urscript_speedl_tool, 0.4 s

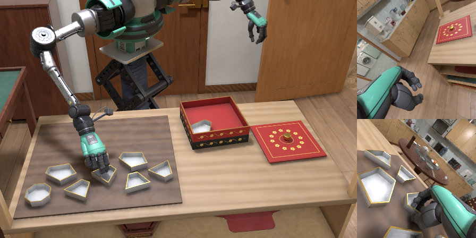R -276 934 986, 9 98 -16, 48 -19 -85, 9, tips 15 35 124, 23 59 125, 6 58 125, -10 40 66, -21 39 60. L 370 745 1677, 1 100 0, -78 0 62, 13, tips 15 -33 124, 24 -60 125, 7 -61 125, -10 -40 66, -22 -39 60. Base. Camera 965, 0 59 81, 100 0 0

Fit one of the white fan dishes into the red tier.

speedl(in_tool([0.000, 0.000, 0.000, 0.00, 0.00, 0.00]), a=5) # right
rq_move(255) # right
set_thumb([-0.001, 0.009, 0.000]) # right
set_index([0.000, -0.015, 0.001]) # right
set_middle([0.000, -0.011, 0.000]) # right
set_ring([0.000, 0.000, 0.000]) # right
set_little([0.000, 0.000, 0.000]) # right
speedl(in_tool([0.000, 0.000, 0.000, 0.00, 0.00, 0.00]), a=5) # left
rq_move(222) # left
set_thumb([0.000, 0.000, 0.000]) # left
set_index([0.000, 0.000, 0.000]) # left
set_middle([0.000, 0.000, 0.000]) # left
set_ring([0.000, 0.000, 0.000]) # left
set_little([0.000, 0.000, 0.000]) # left
set_base([0.000, 0.000, 0.000])
